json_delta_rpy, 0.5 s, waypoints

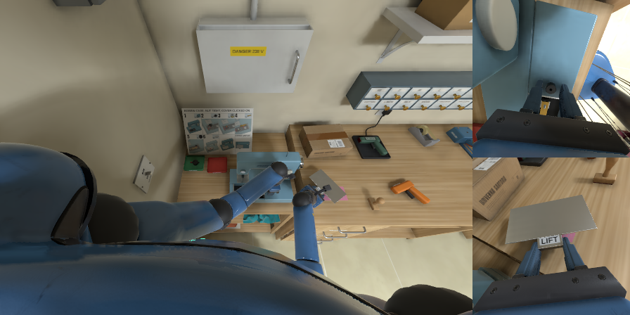R 506 -302 922, 56 -52 -65, -68 -73 0, 44. L 475 -70 885, 0 0 -100, -97 -26 0, 34. Base. Head 15 57. Camera 98 17 1744, 52 14 -84, 25 -97 0

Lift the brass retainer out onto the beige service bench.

{"right": {"position": {"x": -0.2, "y": 0.0, "z": 0.5}, "rotation": {"roll": -0.1, "pitch": -0.1, "yaw": 0.0}, "grip": 0.36}, "left": {"position": {"x": -24.0, "y": 21.4, "z": 25.3}, "rotation": {"roll": -10.4, "pitch": -2.8, "yaw": 0.2}}, "base": {"forward": -0.1, "left": 0.0, "turn_left": 0.0}, "head": {"pan": -0.1, "tilt": 0.0}}
